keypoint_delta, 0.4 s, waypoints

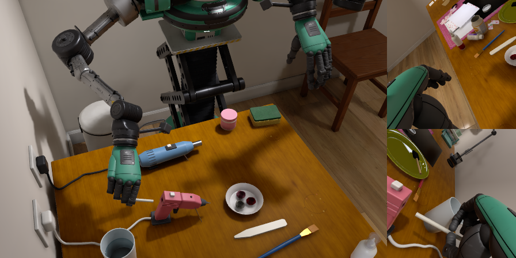R -167 765 506, -21 91 -35, 27 -29 -92, 0, tips 17 36 106, 19 53 108, 6 43 70, -10 41 62, -21 40 56. L 287 588 799, 0 100 0, -35 0 94, 96, tips 15 12 123, 21 -106 124, 4 -106 125, -13 -107 122, -28 -104 102. Camera 873, 0 71 70, 100 0 0

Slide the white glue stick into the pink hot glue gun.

R516500506500500500500500500t500501499i500498499m500500500r500500500l501499501 L500501501
